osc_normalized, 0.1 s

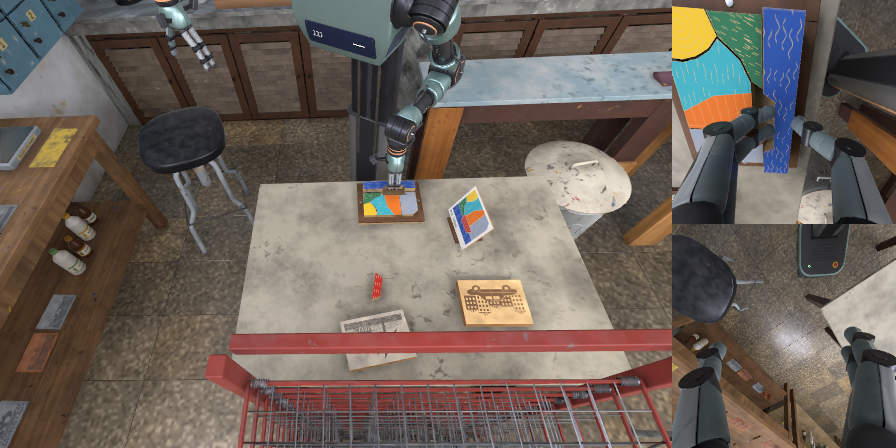R 367 -365 425, 0 0 -100, 0 100 0, 126, tips 0 -75 146, 12 74 147, -12 74 147. L 197 239 49, 0 -1 -100, -84 -54 0, 17, tips 0 17 146, 12 -17 147, -12 -17 146. Base. Camera 945 533 968, -45 -33 -83, -53 84 -5

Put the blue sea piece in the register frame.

[0.000, 0.000, 0.000, 0.000, 0.000, 0.000, -1.00, 0.000, 0.000, 0.000, 0.000, 0.000, 0.000, 0.000, 0.000, 0.000, 0.005, 0.004, -0.012, 0.000, 0.000, 0.000, 0.96, 0.000, 0.000, 0.000, 0.000, 0.000, 0.000, 0.000, 0.000, 0.000, 0.000, 0.000, 0.000]
